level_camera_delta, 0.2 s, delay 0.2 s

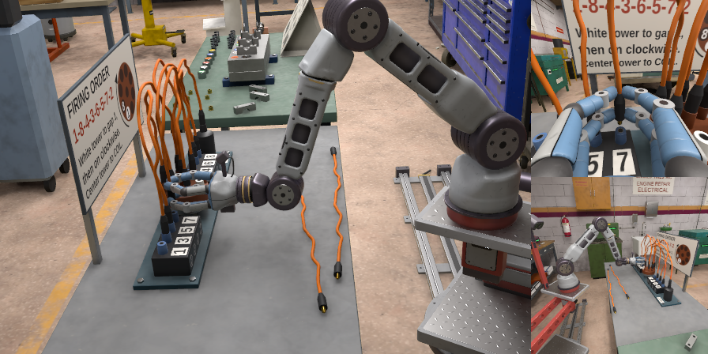R -253 638 1288, -99 2 14, 14 -1 99, 4, tips 19 -9 146, 18 10 147, -18 13 146, -18 -13 146. Base. Camera 773, -3 43 90, 100 8 0

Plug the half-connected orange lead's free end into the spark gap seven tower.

R498521500501500501496t500525485i500464476m500463478r500536479 B500500500
